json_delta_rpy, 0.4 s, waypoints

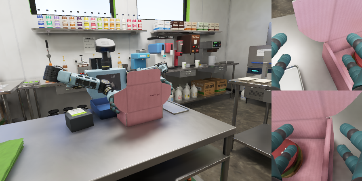R 552 -54 96, 88 23 -41, 15 -96 -22, 66, tips 19 -41 131, 19 41 131, -19 41 131, -19 -41 131. L 564 205 146, 85 -33 -41, -36 -93 0, 85, tips 19 51 131, 19 -50 131, -19 -50 131, -19 50 131. Base. Camera 1343 -354 390, -88 42 -24, 44 90 -5

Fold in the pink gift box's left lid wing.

{"right": {"position": {"x": 0.2, "y": 11.1, "z": -0.5}, "thumb": {"thumb_x": 0.0, "thumb_y": -0.2, "thumb_z": 0.0}, "index": {"index_x": 0.0, "index_y": 0.4, "index_z": 0.0}, "middle": {"middle_x": 0.0, "middle_y": 0.4, "middle_z": 0.0}, "ring": {"ring_x": 0.0, "ring_y": -0.4, "ring_z": 0.0}}, "left": {"position": {"x": 42.5, "y": -5.5, "z": -0.8}, "rotation": {"roll": 0.0, "pitch": 0.1, "yaw": -1.6}, "grip": 0.65, "thumb": {"thumb_x": 0.0, "thumb_y": -6.0, "thumb_z": 0.0}, "index": {"index_x": 0.0, "index_y": 6.0, "index_z": 0.0}, "middle": {"middle_x": 0.0, "middle_y": 6.0, "middle_z": 0.0}, "ring": {"ring_x": 0.0, "ring_y": -6.0, "ring_z": 0.0}}, "base": {"forward": 0.0, "left": -0.1, "turn_left": 0.0}}
